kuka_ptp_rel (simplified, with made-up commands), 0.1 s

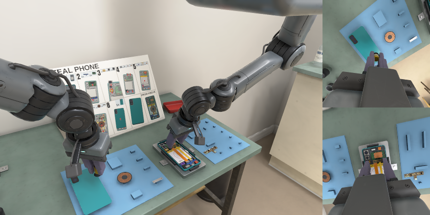R joints 19 27 -93 103 19 -74 75, 259 -38 49, 37 0 -93, 0 -100 0, 38. L joints 16 71 -78 123 -22 -40 60, 225 256 102, 19 -19 -96, -70 -71 0, 14. Torso joints 617. Base. Camera -221 378 521, 71 -52 -47, -57 -82 4

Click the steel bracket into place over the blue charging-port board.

R: PTP_REL {A1 0.85, A2 -3.29, A3 -2.91, A4 -1.64, A5 1.97, A6 -1.69, A7 0.83}
L: GRIP(0.0)
